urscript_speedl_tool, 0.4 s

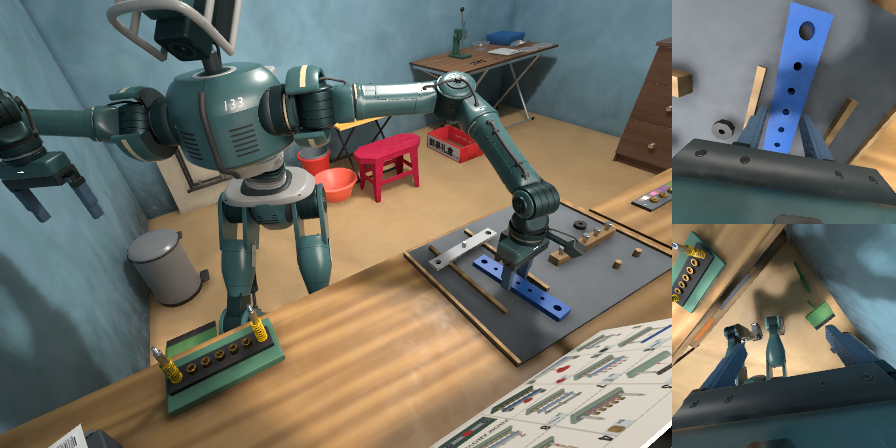R -577 313 538, 0 100 0, -100 0 7, 110. L 328 593 518, 1 100 0, -85 1 -53, 46. Base. Camera 623, -8 60 80, 99 13 0

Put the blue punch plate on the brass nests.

speedl(in_tool([0.000, 0.000, 0.000, 0.00, 0.00, 0.00]), a=5) # right
rq_move(0) # right
speedl(in_tool([0.000, 0.000, 0.014, 0.00, 0.00, 0.00]), a=5) # left
rq_move(148) # left
set_base([0.000, 0.000, 0.000])
